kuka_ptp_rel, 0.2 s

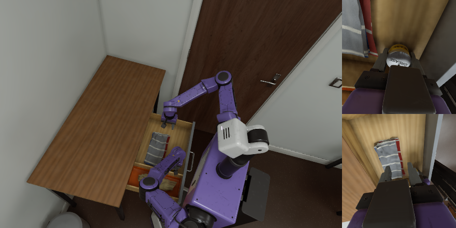R joints 126 68 31 122 69 78 -77, 383 -313 221, -9 -2 -100, -97 -21 10, 46. L joints 60 -16 60 75 -93 -76 48, 249 -155 28, 0 0 -100, -98 -21 0, 57. Torso joints 843. Base. Camera 228 375 1365, 13 -56 -82, -90 -41 14

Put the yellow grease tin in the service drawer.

L: PTP_REL {A1 -0.28, A2 -0.13, A3 -0.24, A4 -0.44, A5 -0.18, A6 0.32, A7 -0.21}
L: GRIP(51.3)
